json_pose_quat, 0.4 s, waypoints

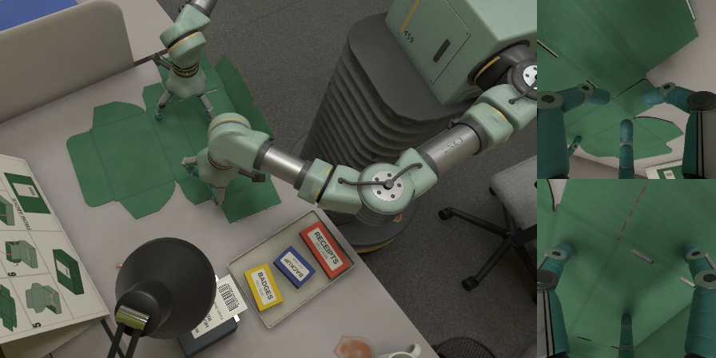R 598 -168 765, 0 0 -100, -100 -5 0, 142, tips 0 -80 146, 69 40 147, -68 39 147. L 619 58 791, 9 -17 -98, 15 98 -16, 44, tips 0 30 133, 26 -15 133, -26 -15 132. Base. Camera 762 448 1660, -28 -36 -89, -91 39 13
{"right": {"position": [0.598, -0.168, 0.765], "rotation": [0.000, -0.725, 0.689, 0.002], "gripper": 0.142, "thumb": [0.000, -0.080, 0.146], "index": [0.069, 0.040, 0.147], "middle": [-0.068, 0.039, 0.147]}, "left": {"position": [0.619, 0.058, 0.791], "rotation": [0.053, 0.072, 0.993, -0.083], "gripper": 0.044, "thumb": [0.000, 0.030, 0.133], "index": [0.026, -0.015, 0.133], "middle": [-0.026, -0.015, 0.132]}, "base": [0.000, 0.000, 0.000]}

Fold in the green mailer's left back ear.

{"right": {"position": [0.595, -0.171, 0.745], "rotation": [0.002, -0.724, 0.690, -0.002], "gripper": 0.128, "thumb": [0.000, -0.076, 0.148], "index": [0.051, 0.032, 0.152], "middle": [-0.060, 0.037, 0.149]}, "left": {"position": [0.645, 0.066, 0.761], "rotation": [0.072, -0.023, 0.986, -0.145], "thumb": [0.000, 0.030, 0.132], "middle": [-0.027, -0.015, 0.132]}}
